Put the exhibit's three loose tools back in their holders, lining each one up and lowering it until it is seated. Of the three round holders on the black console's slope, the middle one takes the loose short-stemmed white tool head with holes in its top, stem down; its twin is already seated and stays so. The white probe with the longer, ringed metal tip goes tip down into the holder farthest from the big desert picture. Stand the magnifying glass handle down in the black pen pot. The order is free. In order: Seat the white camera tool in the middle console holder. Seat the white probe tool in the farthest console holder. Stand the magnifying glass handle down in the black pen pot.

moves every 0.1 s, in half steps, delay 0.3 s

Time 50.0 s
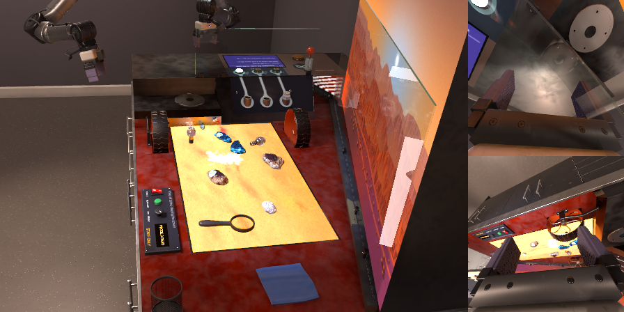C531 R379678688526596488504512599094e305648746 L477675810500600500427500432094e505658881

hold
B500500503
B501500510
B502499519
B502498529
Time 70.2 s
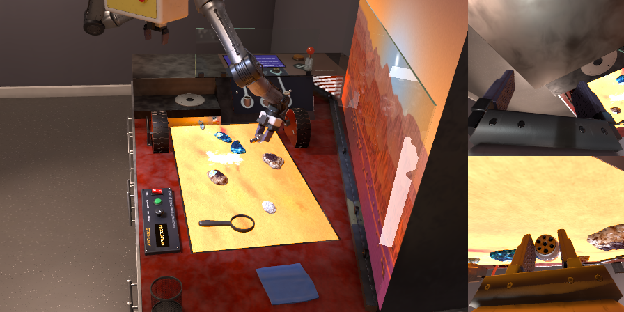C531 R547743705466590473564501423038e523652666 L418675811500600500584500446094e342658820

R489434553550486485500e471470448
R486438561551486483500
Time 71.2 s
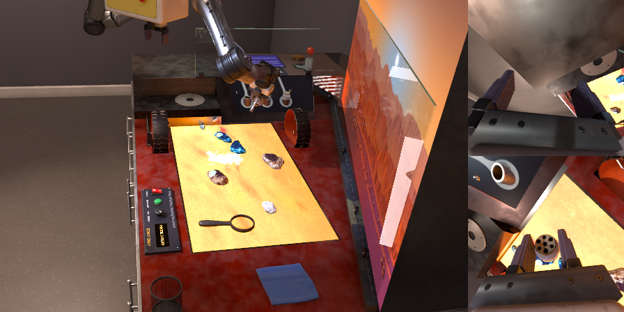C531 R541710735495588547587527458038e509641644 L418675811500600500584500446094e342658820

R477494594541494465500
R480504592537496467500
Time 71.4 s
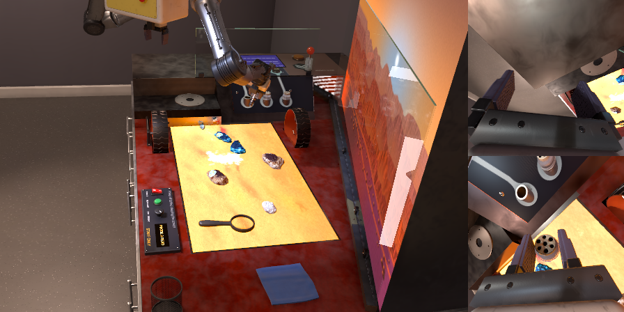C531 R539706744502579561591523467038e505645645 L418675811500600500584500446094e342658820

R481514584530498472500
R484524573521498481500
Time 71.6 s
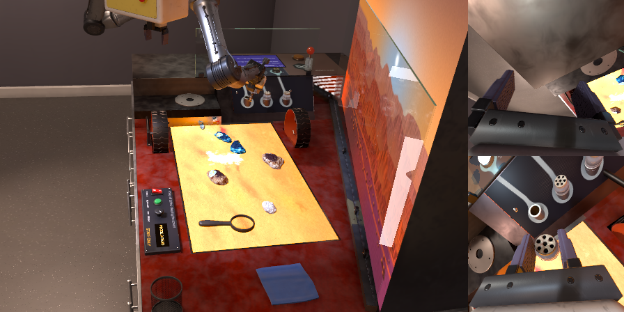C531 R537704754510568573595516473038e500651649 L418675811500600500584500446094e342658820

R487526551510500489500
R494520531503500494500
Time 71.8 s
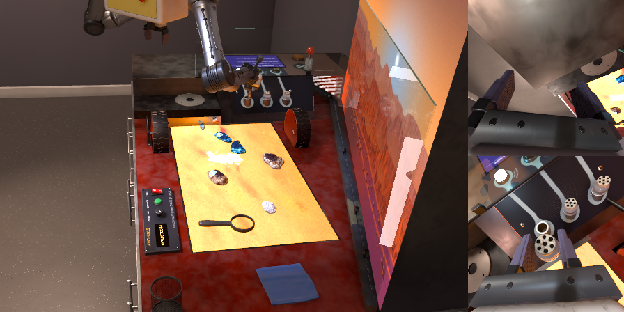C531 R535704764516555582597507476038e496657654 L418675811500600500584500446094e342658820

R496512516
R499504504
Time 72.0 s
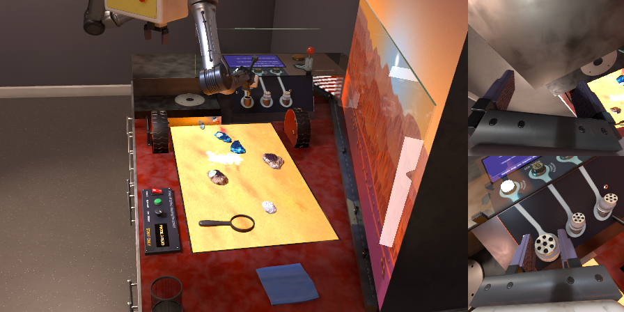C531 R533706772520547586597502477038e495661660 L418675811500600500584500446094e342658820

hold
hold
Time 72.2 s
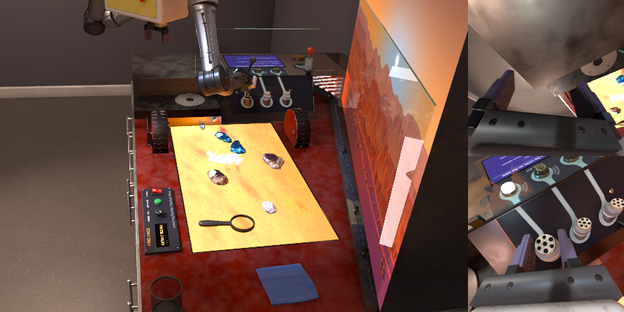C531 R532709776521545587597500477038e493664663 L418675811500600500584500446094e342658820

R500508512
R503518525502500502500
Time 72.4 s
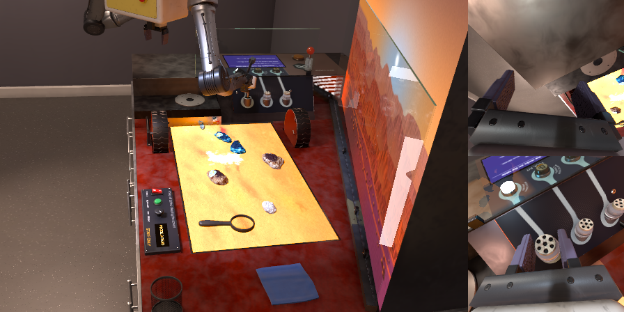C531 R532709777521545587597500477038e493664664 L418675811500600500584500446094e342658820

R503526523
R503530510
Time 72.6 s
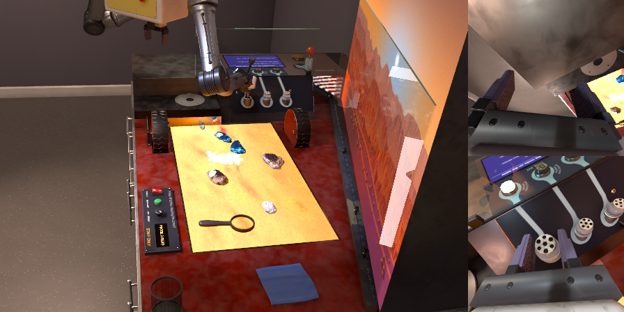C531 R532709777521545587597500477038e493664664 L418675811500600500584500446094e342658820

R502532502
R500532500
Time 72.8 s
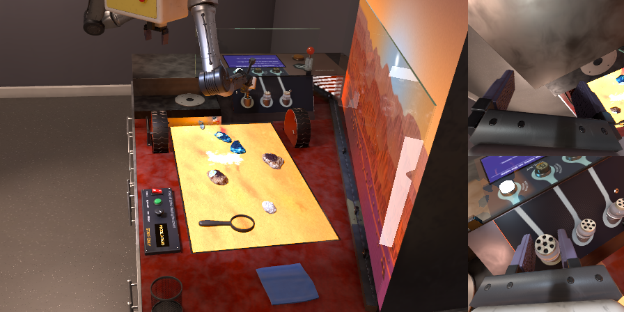C531 R532711779521545587597500477038e494665666 L418675811500600500584500446094e342658820

R500530500
R500526500
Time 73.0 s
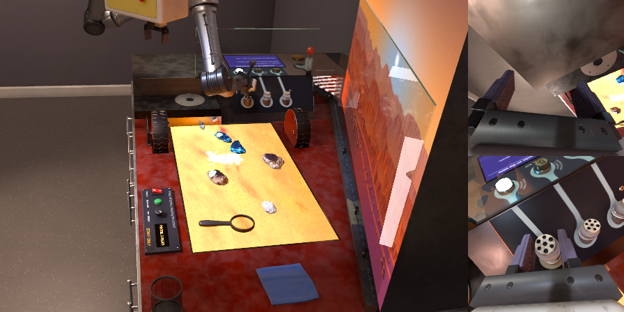C531 R532714781521544587597501477038e496666668 L418675811500600500584500446094e342658820

R500520500
R500516500
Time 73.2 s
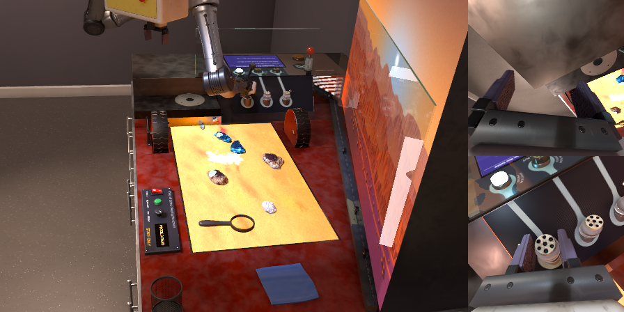C531 R532718781521544587597501477038e498666669 L418675811500600500584500446094e342658820

R500510500
hold
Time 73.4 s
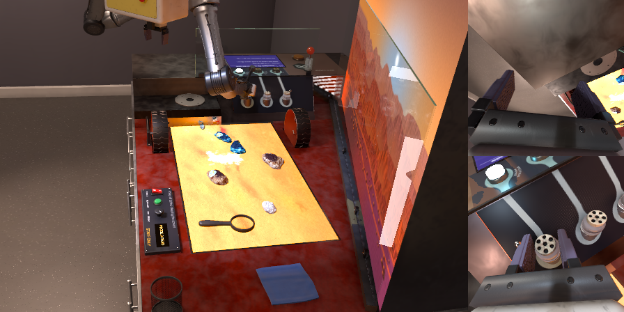C531 R532721781521544587597501477038e499666670 L418675811500600500584500446094e342658820

hold
R500500500
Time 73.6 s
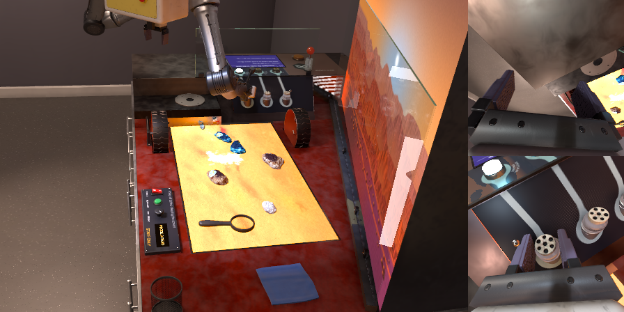C531 R532722781521545587597501477038e500666671 L418675811500600500584500446094e342658820

hold
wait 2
R500500500500500500516
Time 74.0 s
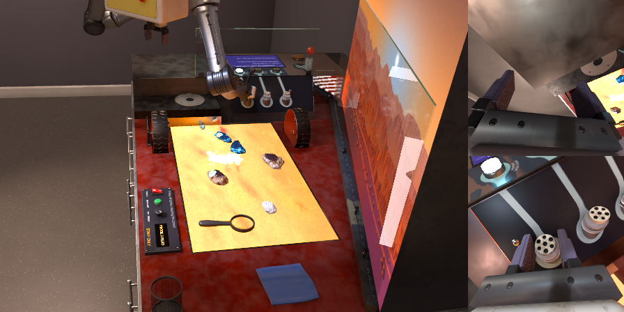C531 R532723781521545587597501477038e500666671 L418675811500600500584500446094e342658820

hold
hold
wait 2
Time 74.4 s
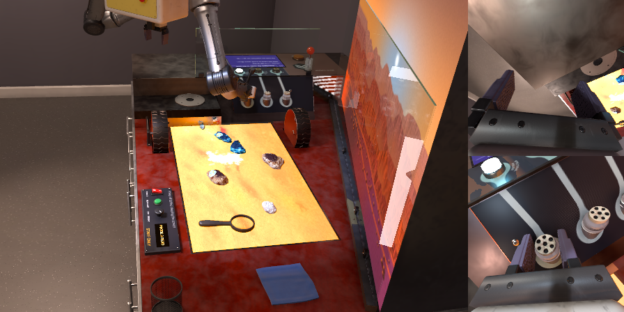C531 R532723781521545587597501477038e500666671 L418675811500600500584500446094e342658820

hold
hold
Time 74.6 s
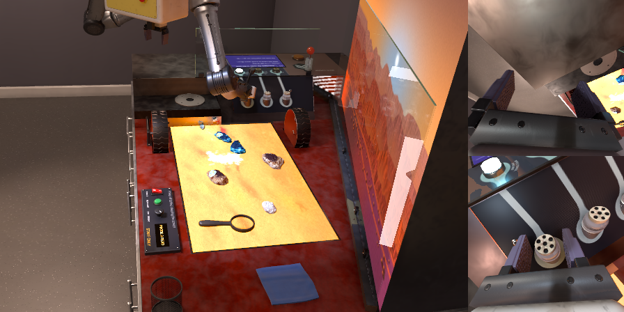C531 R532723781521545587597501477054e500666671 L418675811500600500584500446094e342658820

hold
R496482481
R493462461498502500500
R501446432491508505500
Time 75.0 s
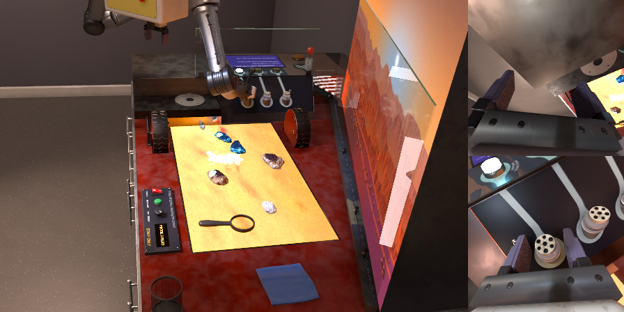C531 R532723781521545587597501477054e500666671 L418675811500600500584500446094e342658820

R516438413483516510540
R538436398472526514500
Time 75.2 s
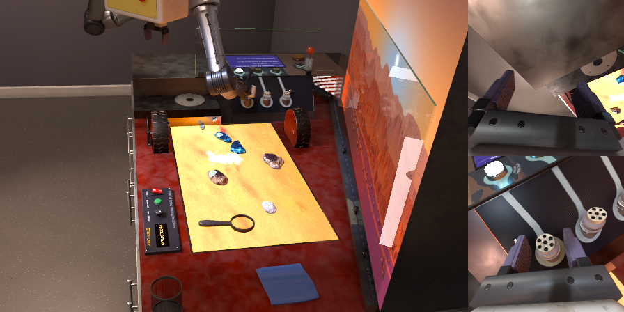C531 R532720778521545587597501477054e499665669 L418675811500600500584500446094e342658820

R553442390465534518500
R561448387463538519500
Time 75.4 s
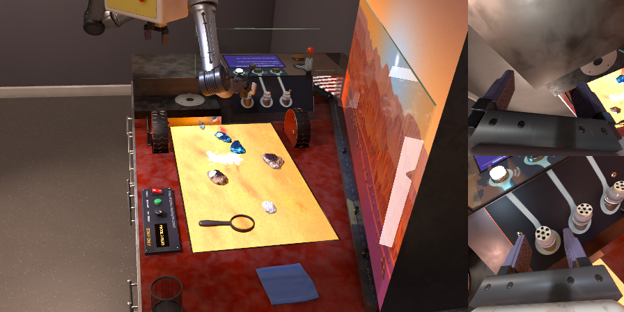C531 R532714770523549584596502473054e494663663 L418675811500600500584500446094e342658820

R563452391463538517500
R559456405470534512500
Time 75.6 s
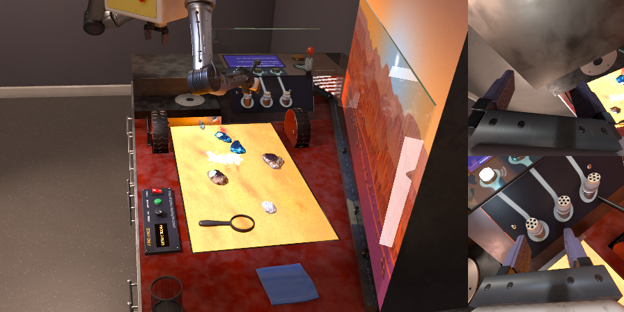C531 R537707759528560575593504462060e484661657 L418675811500600500584500446094e342658820

R549464422477526509500
R533476446485516504500
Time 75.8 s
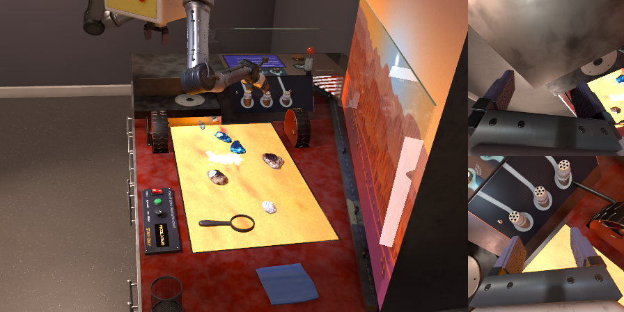C531 R543701747533571562586504450078e479660654 L418675811500600500584500446094e342658820

R523486465492508501500
R510494483
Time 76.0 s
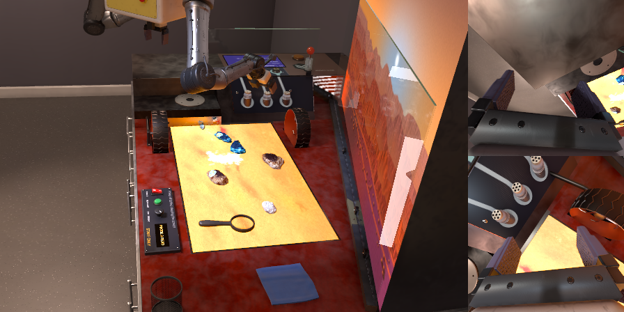C531 R549697737536578550580502440094e479658652 L418675811500600500584500446094e342658820

hold
hold
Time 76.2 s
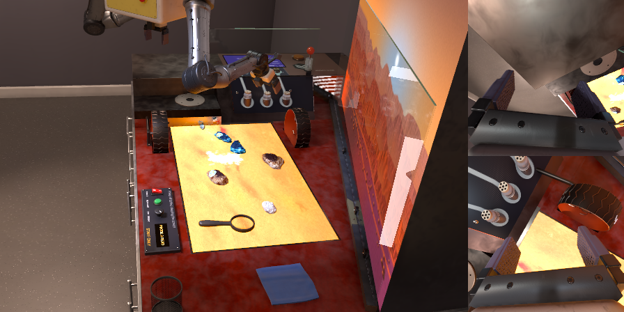C531 R552694732538581545577500436094e480656650 L418675811500600500584500446094e342658820

hold
B498499497
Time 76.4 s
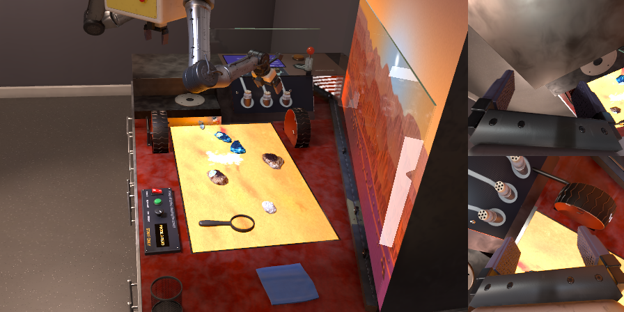C531 R553694730538581544576500436094e481655649 L418675811500600500584500446094e342658820

B493494488
R500500498 B487487475
B480480462
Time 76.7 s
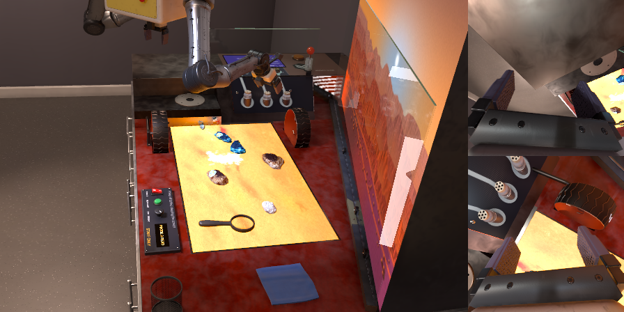C531 R553694730538581544576500436094e481655649 L418675811500600500584500446094e342658820

B473473450
B469466440
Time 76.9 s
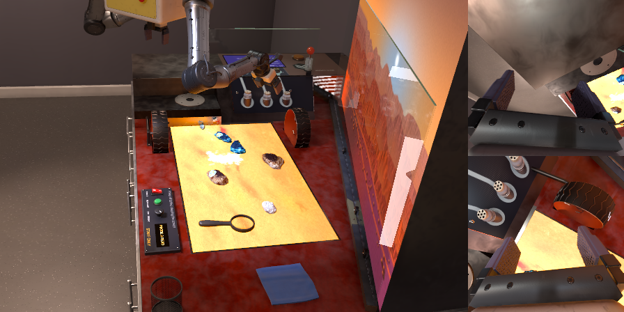C531 R553694728538581544576500434094e480655647 L419675810500600500584500445094e343658819

B467460432
B466455428
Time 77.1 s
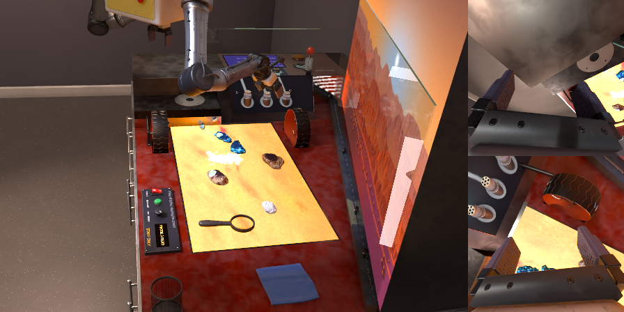C531 R554694715541581542572499430094e477655638 L425675804500600500581500441094e349658818

B467451425
B470449424
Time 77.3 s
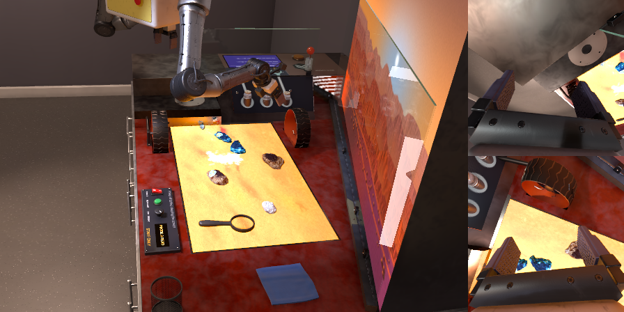C531 R554694694544581538565500424094e471655624 L433675794500600500575500434094e360658814

B473449425
B478452430
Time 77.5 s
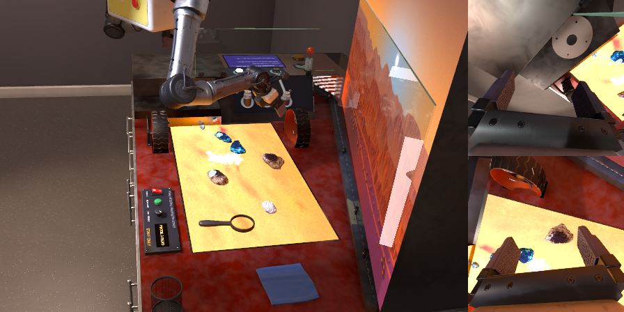C531 R554694668548581533557500418094e463655608 L444675781500600500567500426094e373658809

B483456438
B487461447
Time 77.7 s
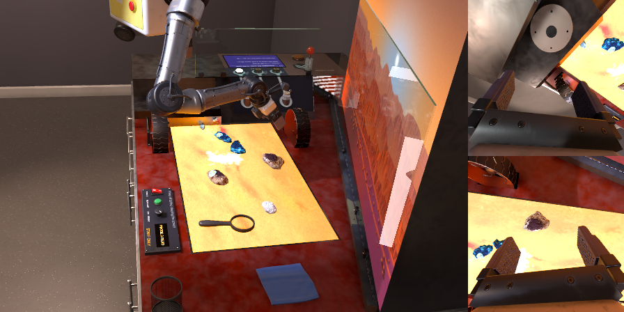C531 R551694640551581527547500412094e454655591 L455675765500600500559500419094e388658802

B491468457
B495478468
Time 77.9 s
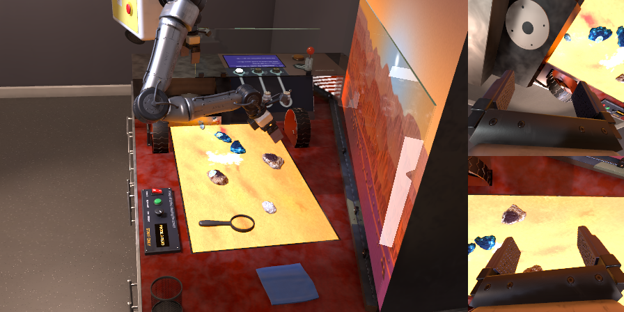C531 R547694615554581521537500407094e445655578 L465675750500600500549500413094e403658794

B498487481
hold
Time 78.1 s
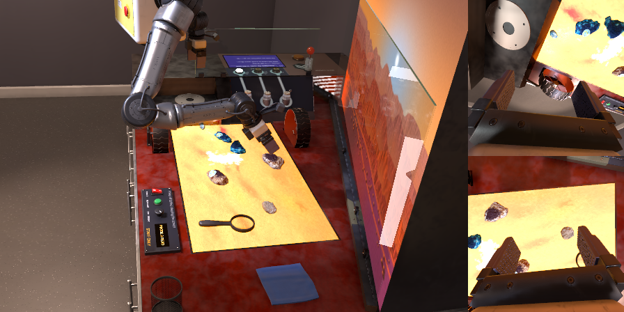C531 R543694597556581517530500404094e438655568 L473675738500600500542500409094e414658787

hold
hold
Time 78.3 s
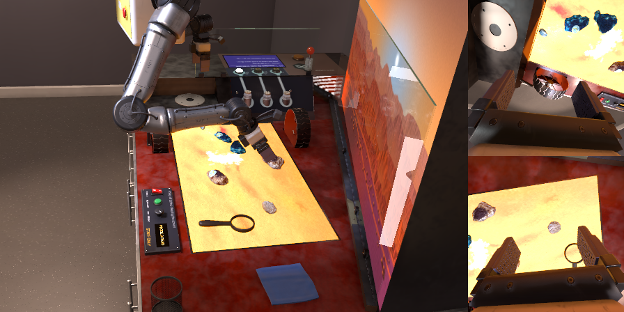C531 R540694585557581514525499403094e434655562 L477675730500600500537500407094e421658782

hold
hold
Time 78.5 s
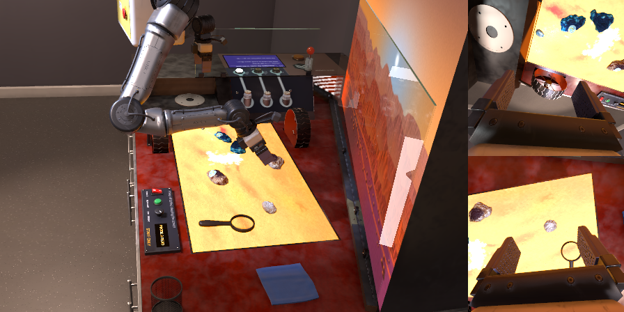C531 R540694583557581513523500403094e433655561 L479675728500600500536500407094e423658781

hold
hold
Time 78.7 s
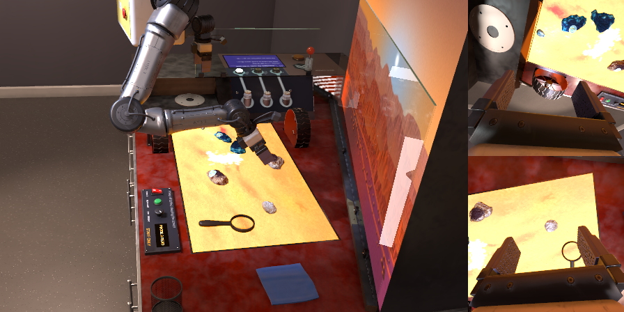C531 R539694584557581513523500403094e433655561 L478675729500600500536500407094e422658781

R495518491499500510500
R488538482497502524500
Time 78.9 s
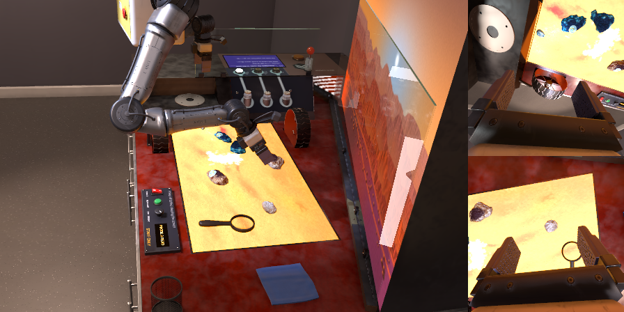C531 R540694584557581513523499403094e433655561 L478675729500600500536500407094e422658781

R483552476495504538500
R478560471494504548500
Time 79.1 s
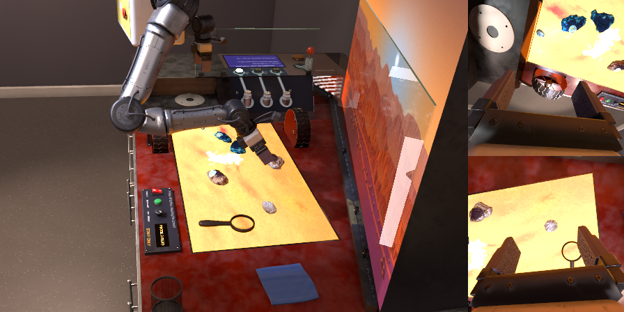C531 R540694584557581513523500403094e433655561 L478675729500600500536500407094e422658781

R474566466493504556500
R473570462492506559500
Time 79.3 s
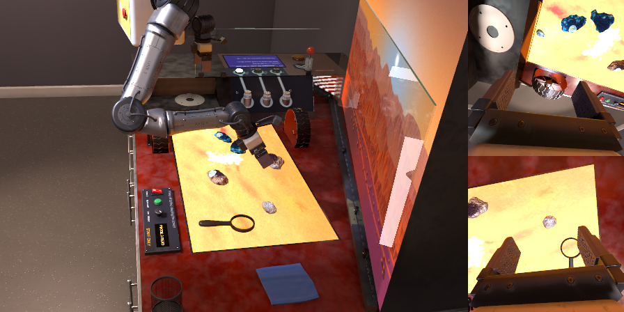C531 R538698582550586512523500403094e435655560 L478675729500600500536500407094e423658781

R471574460490506559500
R469576460488506559500
